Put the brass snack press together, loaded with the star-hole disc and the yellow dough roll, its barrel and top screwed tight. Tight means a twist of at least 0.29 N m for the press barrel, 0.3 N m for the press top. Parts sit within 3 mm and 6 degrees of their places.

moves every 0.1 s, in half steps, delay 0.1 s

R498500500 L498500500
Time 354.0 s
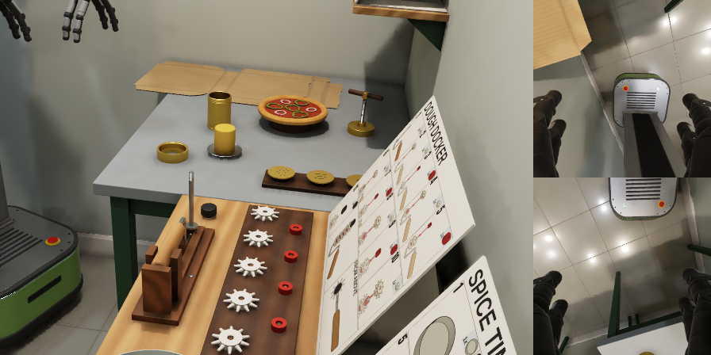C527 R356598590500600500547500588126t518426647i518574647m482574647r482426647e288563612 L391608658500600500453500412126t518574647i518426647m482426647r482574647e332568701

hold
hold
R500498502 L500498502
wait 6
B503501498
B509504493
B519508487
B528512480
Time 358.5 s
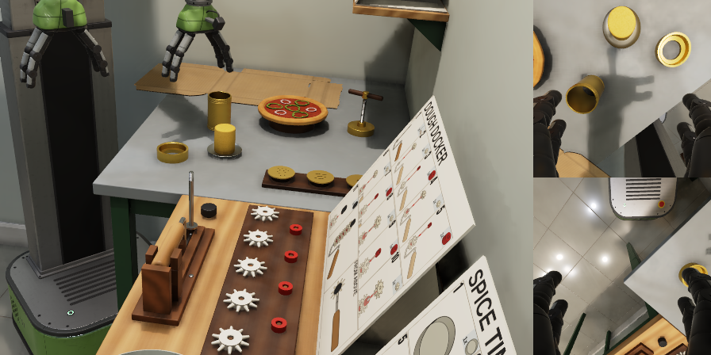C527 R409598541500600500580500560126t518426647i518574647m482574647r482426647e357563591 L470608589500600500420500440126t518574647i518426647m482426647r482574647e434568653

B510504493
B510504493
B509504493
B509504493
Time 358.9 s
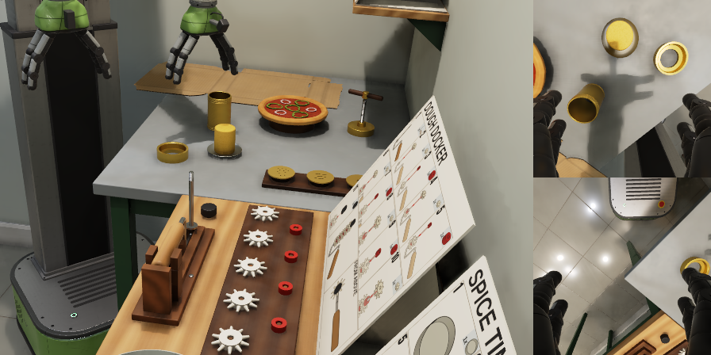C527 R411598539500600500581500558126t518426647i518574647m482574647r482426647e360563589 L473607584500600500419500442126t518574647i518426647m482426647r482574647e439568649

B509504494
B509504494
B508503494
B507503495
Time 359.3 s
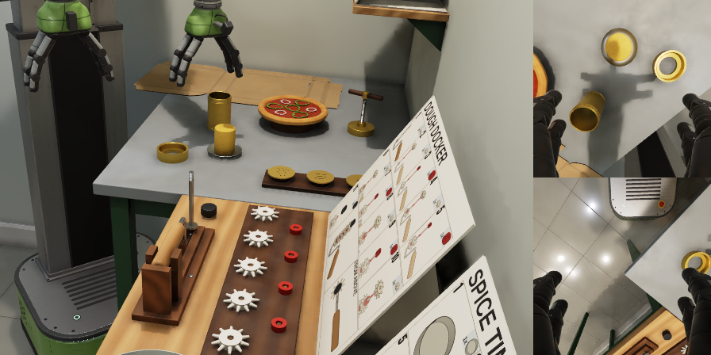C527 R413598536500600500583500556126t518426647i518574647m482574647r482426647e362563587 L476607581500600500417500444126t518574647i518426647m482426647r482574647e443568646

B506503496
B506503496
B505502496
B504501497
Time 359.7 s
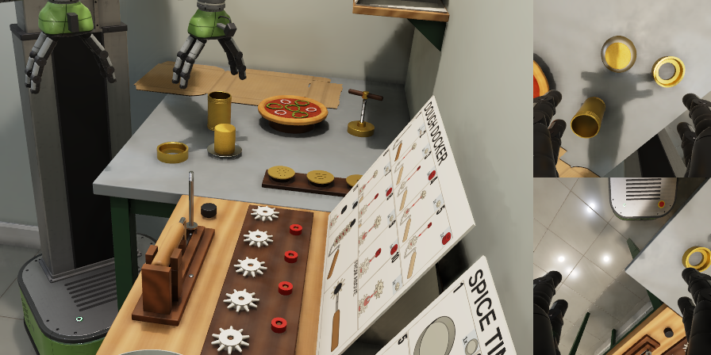C527 R414598534500600500583500555126t518426647i518574647m482574647r482426647e364563586 L478608578500600500417500445126t518574647i518426647m482426647r482574647e445568644

B502501498
hold
B501500500
hold
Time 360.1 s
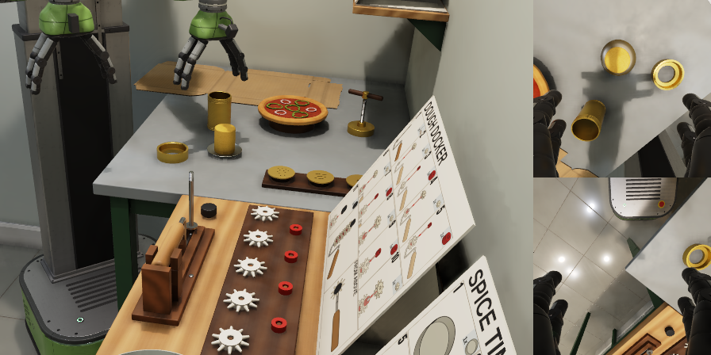C527 R414598533500600500584500555126t518426647i518574647m482574647r482426647e365563586 L478608576500600500416500445126t518574647i518426647m482426647r482574647e447568643

hold
B501501499
hold
B501501499
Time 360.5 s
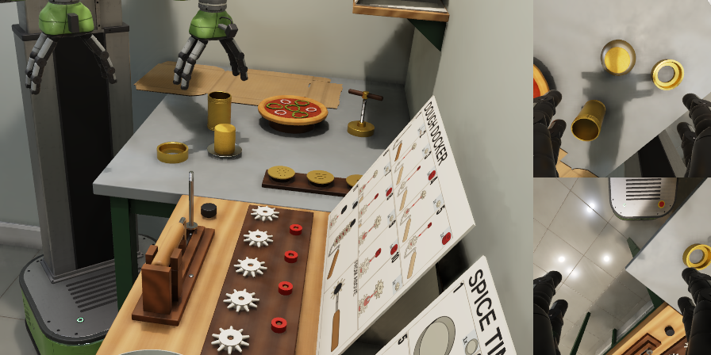C527 R414598533500600500584500555126t518426647i518574647m482574647r482426647e365563585 L478607576500600500416500445126t518574647i518426647m482426647r482574647e447568643

B502501499
B502501498
B502501498
B503501498
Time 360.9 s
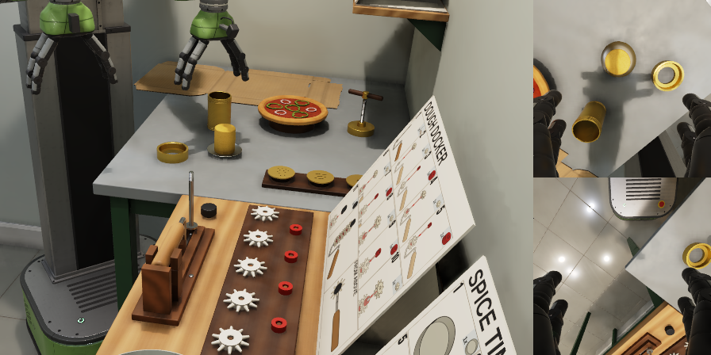C527 R415598533500600500584500554126t518426647i518574647m482574647r482426647e366563585 L479607576500600500416500446126t518574647i518426647m482426647r482574647e448568642

B503501498
B503501498
B504501497
B504502497
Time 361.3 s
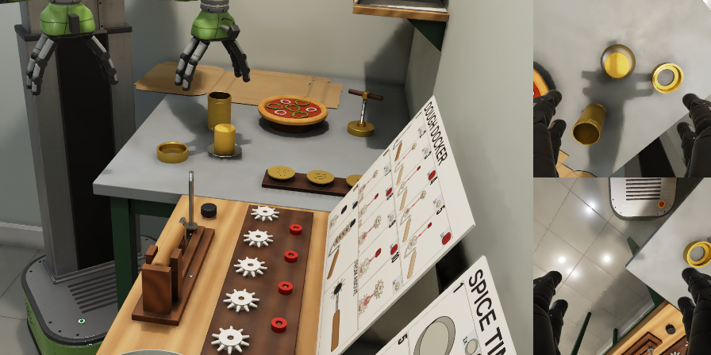C527 R415598532500600500584500554126t518426647i518574647m482574647r482426647e367563585 L480608574500600500416500446126t518574647i518426647m482426647r482574647e449568641

B504502497
B504502497
B505502497
B505502497
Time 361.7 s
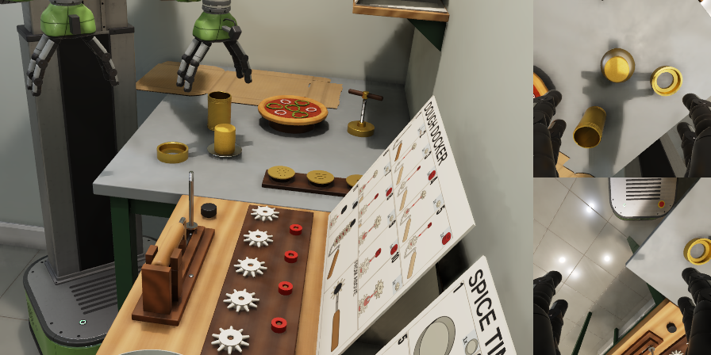C527 R416598531500600500585500553126t518426647i518574647m482574647r482426647e368563584 L481607573500600500415500447126t518574647i518426647m482426647r482574647e450568639

B505502497
B504502497
B505502496
B505502496
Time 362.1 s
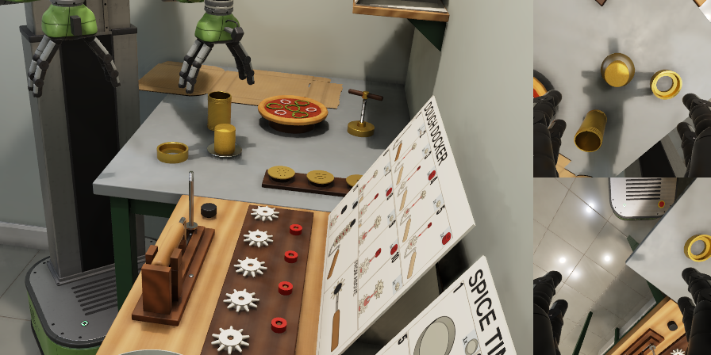C527 R417598529500600500585500552126t518426647i518574647m482574647r482426647e369563583 L482608571500600500415500448126t518574647i518426647m482426647r482574647e452568638

B505502496
B505502497
B505502497
B505502496
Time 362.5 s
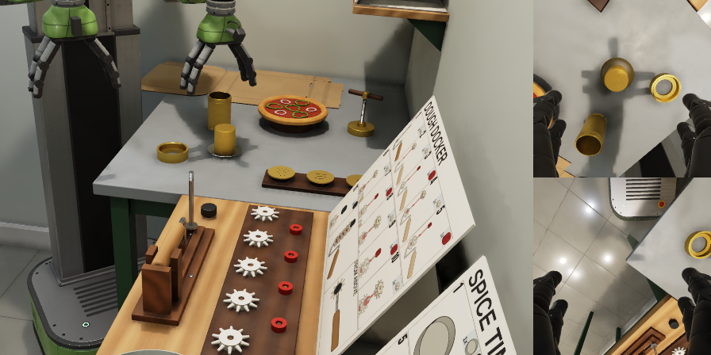C527 R418598528500600500586500551126t518426647i518574647m482574647r482426647e371563582 L483607568500600500414500449126t518574647i518426647m482426647r482574647e454568636

B505502496
B505502496
B505502497
B505502497
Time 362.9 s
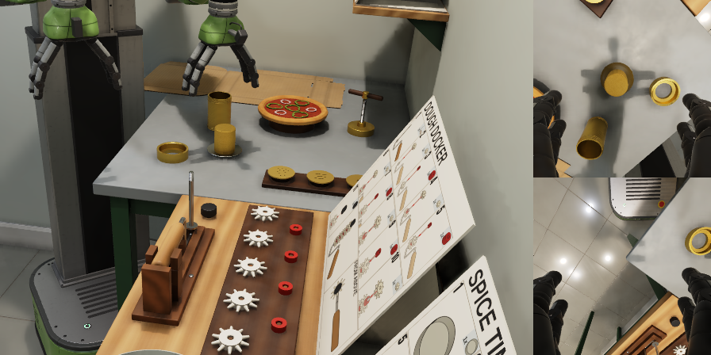C527 R418598526500600500586500550126t518426647i518574647m482574647r482426647e372563581 L484608566500600500414500450126t518574647i518426647m482426647r482574647e456568634

B505502497
B505502496
B504502497
B504502497
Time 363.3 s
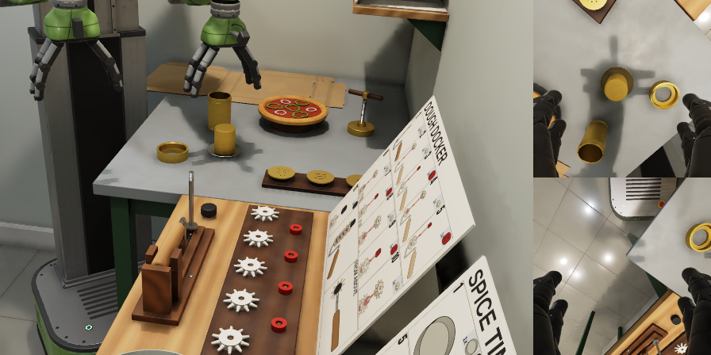C527 R419598525500600500587500549126t518426647i518574647m482574647r482426647e373563580 L486608564500600500413500450126t518574647i518426647m482426647r482574647e458568632

B504502497
B504502497
B503501498
B503501498
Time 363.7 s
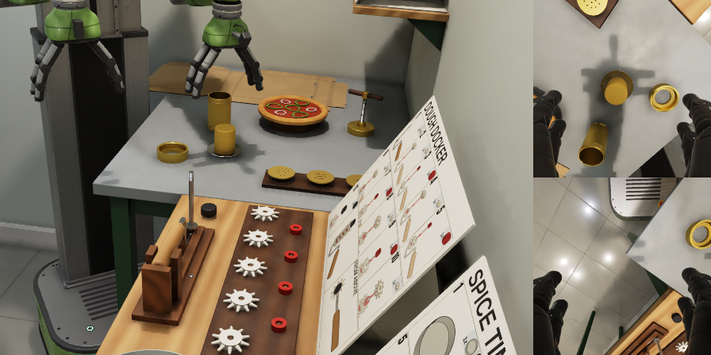C527 R420598523500600500587500549126t518426647i518574647m482574647r482426647e375563579 L487607562500600500413500451126t518574647i518426647m482426647r482574647e460568630

B503501498
B503501498
B502501498
B502501498
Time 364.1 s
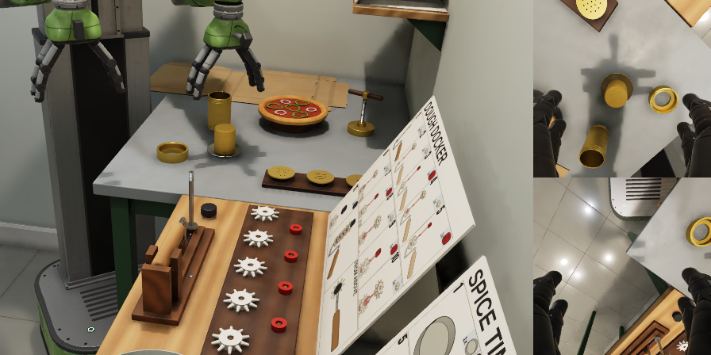C527 R420598522500600500588500548126t518426647i518574647m482574647r482426647e375563578 L487607561500600500412500452126t518574647i518426647m482426647r482574647e461568629

B502501499
hold
hold
B501500499
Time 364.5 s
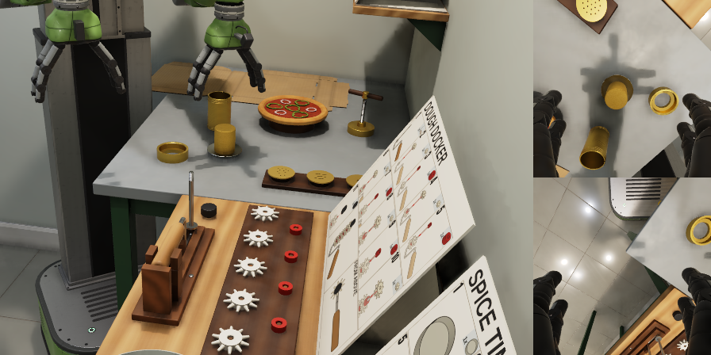C527 R421598522500600500588500548126t518426647i518574647m482574647r482426647e376563578 L488608560500600500412500452126t518574647i518426647m482426647r482574647e462568629

hold
B501501499
B501501499
hold
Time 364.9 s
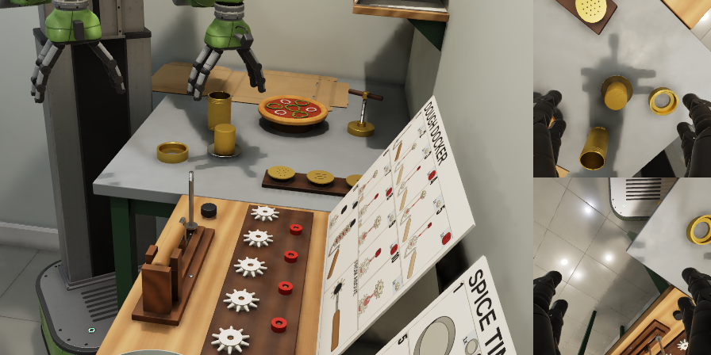C527 R421598522500600500588500548126t518426647i518574647m482574647r482426647e376563578 L488607560500600500412500452126t518574647i518426647m482426647r482574647e462568628

hold
hold
L500498500t500499500i500501500m500501500r500499500
L513498495500496500500t500494500i500506500m500506500r500494500
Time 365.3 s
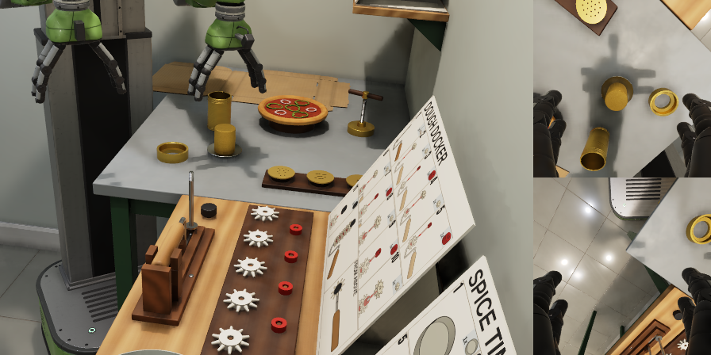C527 R421598521500600500588500548126t518426647i518574647m482574647r482426647e376563578 L488608559500600500412500452126t518574647i518426647m482426647r482574647e462568628

L531500487500490500500t500488500i500512500m500512500r500488500
L561500474500480500500t500489500i500511500m500511500r500489500
L588500462500472500500t500491500i500511500m500511500r500489500
L609498452500464500500t500494500i500511500m500511500r500489500
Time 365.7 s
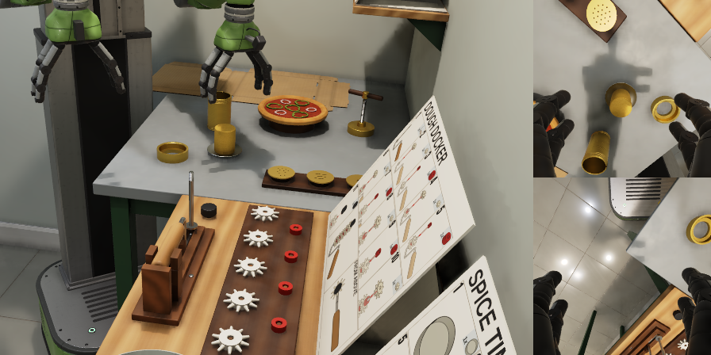C527 R421598522500600500588500548126t518426647i518574647m482574647r482426647e376563578 L495608556500600500416500446110t518563647i518437647m482437647r482563647e464568622

L622498448498460498500t500495500i500511500m500511500r500489500e562490420
L624498448498458498500t500495500i500511500m500511500r500489500
L624500448498456498500t500493500i500511497m500511497r500489497
L626508448498454496500t500492500i500511493m500511493r500489493
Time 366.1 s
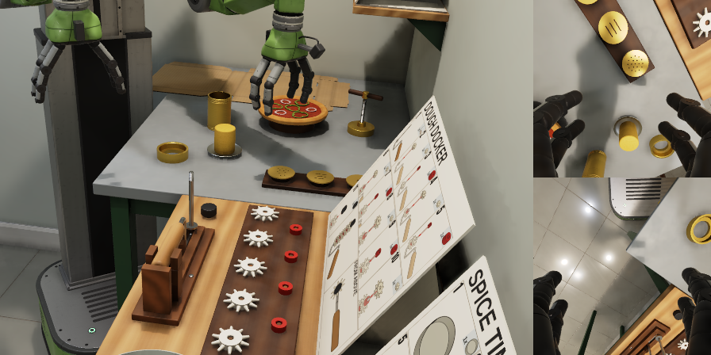C527 R421598521500600500588500548126t518426647i518574647m482574647r482426647e376563578 L520608545499600501435500424089t518555647i518450647m482450647r482550647e477566605

L624524448498456496500t500492500i500505496m500505496r500495496
L616554449498462498500t500491496i500504494m500504494r500496494
L605580456496466496500t500491493
L578584467496474496500t500494496i500505497m500505497r500495497
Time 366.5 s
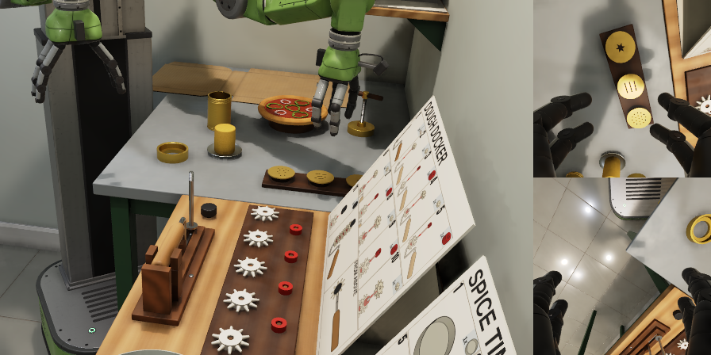C527 R421598521500600500588500548126t518426647i518574647m482574647r482426647e376563578 L546614534498600502461501408068t518545646i518460641m482460641r482540641e496565589

L548570479496484496500t500493503i500512497m500512497r500488497
L521542490496492496500t500499498i500499500m500499500r500501500
L504516498t500497498i500503499m500503499r500497499
Lt500493495i500507498m500507498r500493498
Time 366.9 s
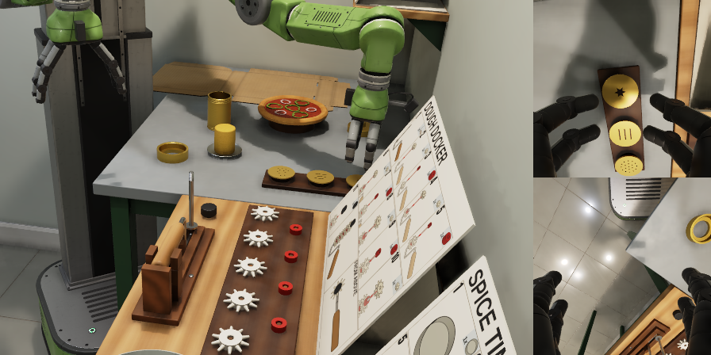C527 R421598521500600500588500548126t518426647i518574647m482574647r482426647e376563578 L558629529499600501474501403052t518536644i518469637m482469637r482531637e504565583

Lt500501497i500496501m500496501r500504501
Li500493501m500493501r500507501
hold
L498500500
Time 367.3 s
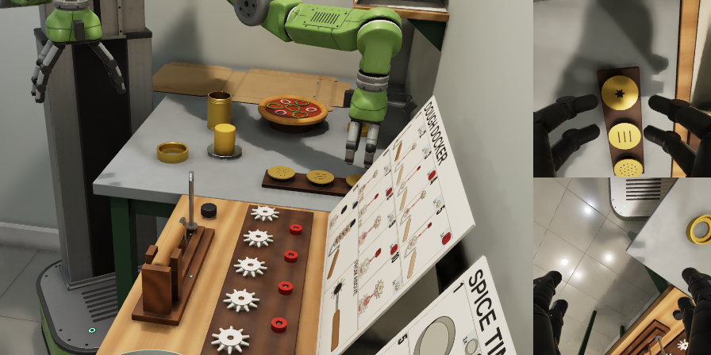C527 R421598522500600500588500548126t518426647i518574647m482574647r482426647e376563578 L558629529500600500474500403054t518536638i518466638m482466638r482534638e504566583

L502506502i500499500m500499500r500501500
L508514505t500500499
L506528505t500500499
L500544504
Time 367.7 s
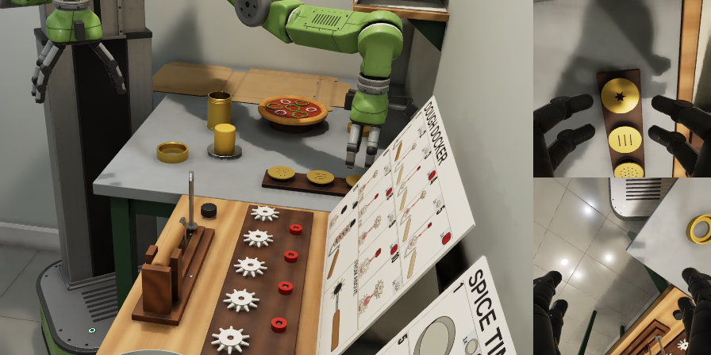C527 R421598521500600500588500548126t518426647i518574647m482574647r482426647e376563578 L559631529500600500474500403058t518537638i518463638m482463638r482537638e505566583

L498552502
L498550500
L498538502
L498524502t500500501
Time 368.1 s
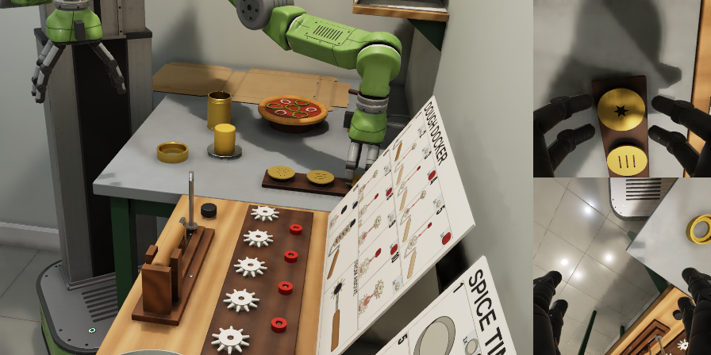C527 R421598522500600500588500548126t518426647i518574647m482574647r482426647e376563578 L559642529499600501474500403058t518537637i518463638m482463638r482537638e505568583

hold
L498500502
hold
Lt500498497i500503496m500503496r500497496
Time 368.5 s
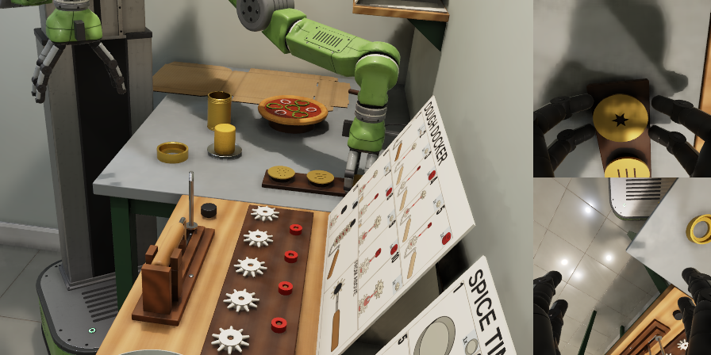C527 R421598522500600500588500548126t518426647i518574647m482574647r482426647e376563578 L559645529500600500474500403058t518537638i518463638m482463638r482537638e506568582

Lt500492492i500508493m500508493r500492493
Lt500489493i500512494m500512494r500488494
Li500510497m500510497r500490497
Lt500496500i500500499m500499500r500500499
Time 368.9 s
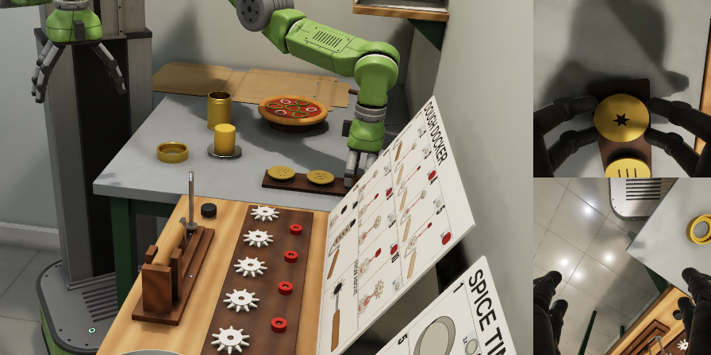C527 R421598522500600500588500548126t518426647i518574647m482574647r482426647e376563578 L559645529500600500474500403044t518530632i518470632m482470632r482530632e505568583

Lt500505504i500504498m500504498r500500498
Lt500504503i500507496m500507496r500497497
Lt500502502i500507498m500508497
Lt500498498i500507498m500507498r500495498
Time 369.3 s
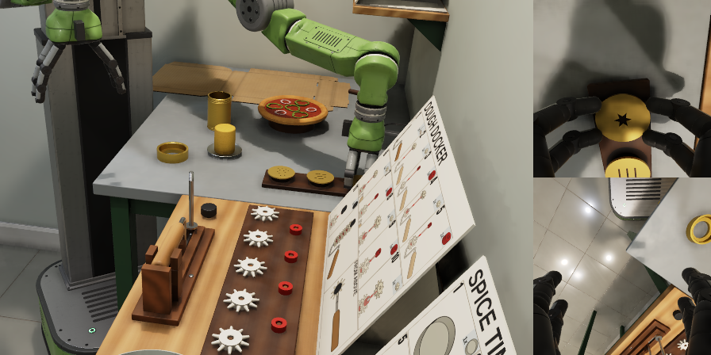C527 R421598522500600500588500548126t518426647i518574647m482574647r482426647e376563578 L559645529500600500474500403042t518532634i518473630m482473630r482529630e505568583

Li500505499m500505499
Lr500494499
hold
hold
Rt500505500i500495500m500495500r500505500 L498482500
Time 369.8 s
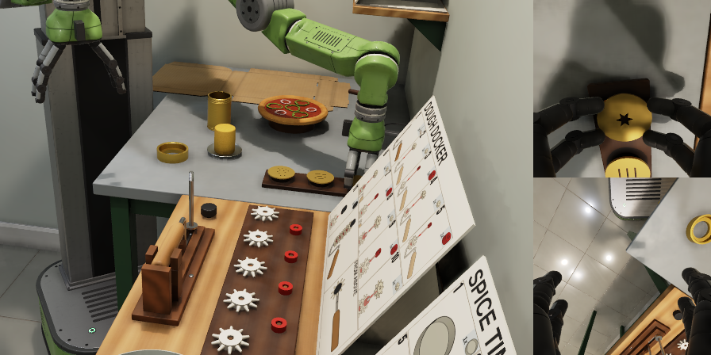C527 R421598522500600500588500548126t518426647i518574647m482574647r482426647e376563578 L559645529500600500474500403041t518532633i518475630m482475630r482530630e505568583

Rt500511500i500489500m500489500r500511500 L496460500
Rt500511500i500489500m500489500r500511500 L478430498498502500500r500494498
Rt500509499i500489499m500489499r500511499 L454410498500506500500
Rt500506500i500489500m500489500r500511500 L420418494502510500500
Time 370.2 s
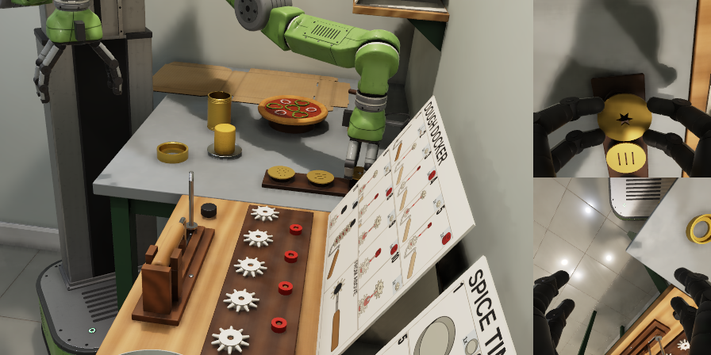C527 R421598521500600500588500548111t518436647i518563647m482563647r482437647e376563578 L558637529500600499474500404040t518532633i518475630m482475630r482530631e503569584

Rt500505500i500489500m500489500r500511500 L393440489502514500500t500499500
Rt500506500i500488500m500488500r500512500 L373470488502518502500
Rt500507500i500489500m500489500r500511500 L365490485502518502500
Rt500508500i500489500m500489500r500511500 L363500487502518502500
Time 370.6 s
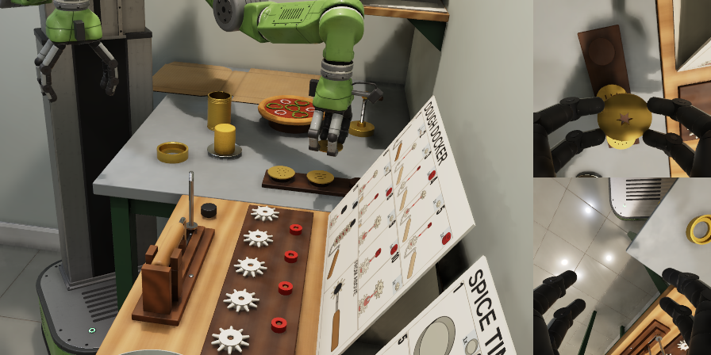C527 R421598522500600500588500548090t518444647i518550647m482550647r482450647e376563578 L538624527501600499464500407040t518532633i518475630m482475630r482530630e491571588

Rt500508500i500488500m500488500r500512500 L365500487502518502500
Rt500509500i500490500m500490500r500510500 L369500487502518502500
Rt500509500i500495500m500495500r500505500 L377500488500516502500
Rt500509500i500497500m500497500r500503500 L404500491500512502500m500505498
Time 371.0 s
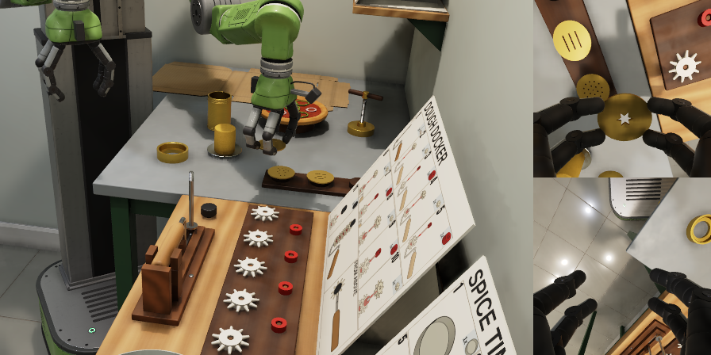C527 R421598521500600500588500548066t518455647i518536647m482536647r482464647e376563578 L509624524501600500452500412040t518532633i518475630m482475630r482530631e477575593

Rt500502500 L434500496500508502500
Rt500506499i500487498m500487498r500513498 L466502499
Rt500502500i500499500m500499500r500501500 L488500499500502502500
Rt500505500
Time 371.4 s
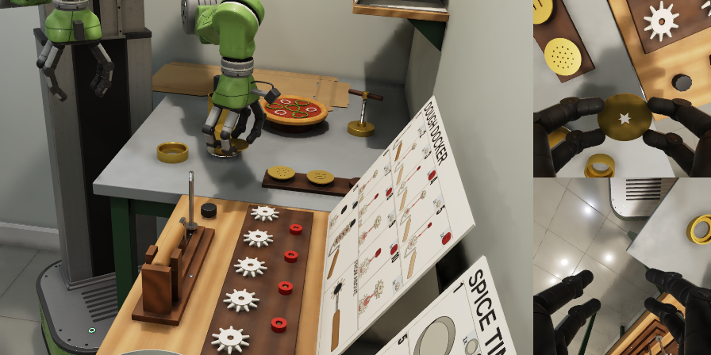C527 R421598521500600500588500548054t518462647i518531647m482531647r482469647e376563578 L494624522501600500447500415040t518532633i518475630m482475630r482530631e472576595

hold
hold
hold
hold
hold
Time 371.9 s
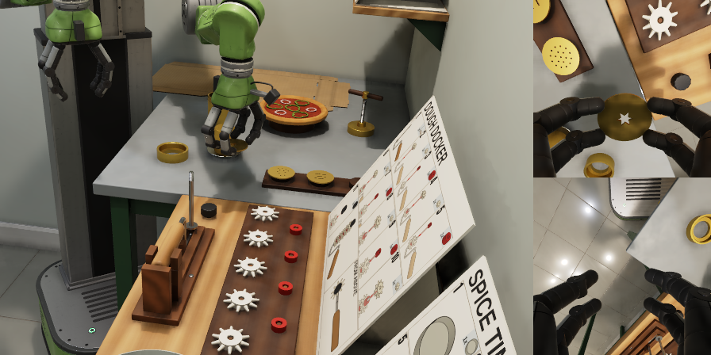C527 R421598521500600500588500548050t518467647i518533647m482533647r482467647e376563578 L494624522500600500446500416040t518532633i518475630m482475630r482530631e472576595

R498498504 L500498504
Li500505498r500493497
hold
hold
B497499504
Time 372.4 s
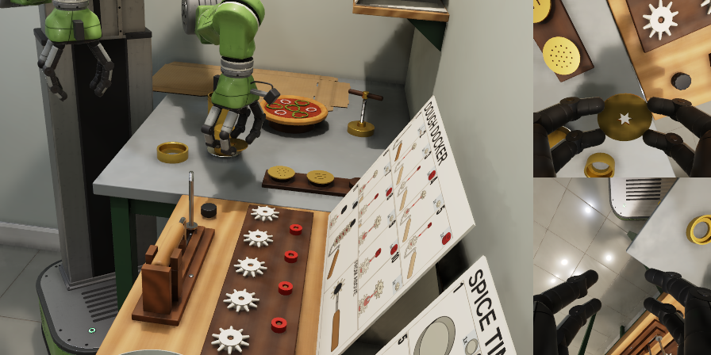C527 R421598522500600500588500548050t518467647i518533647m482533647r482467647e376563578 L494624522500600500446500416040t518532633i518475630m482475630r482530630e472576595

B486496517
B472492535
L493494509 B460487551
B452484561
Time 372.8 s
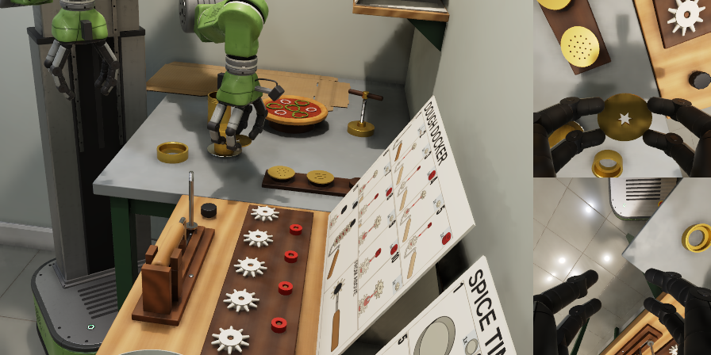C527 R423599527500600501584500554050t518467647i518533647m482533647r482467647e374563581 L496625533500600500452500412040t518532633i518475630m482475630r482530630e469576603

B447483565
B450484562
B457486554
B468489541
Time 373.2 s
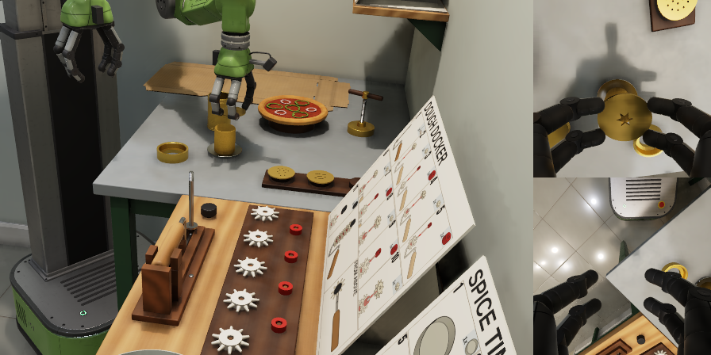C527 R420597548500600499573500568050t518467647i518533647m482533647r482467647e364563589 L491623567501600499469499405040t518532633i518475630m482475630r482530630e454576628

B482494523
hold
hold
hold
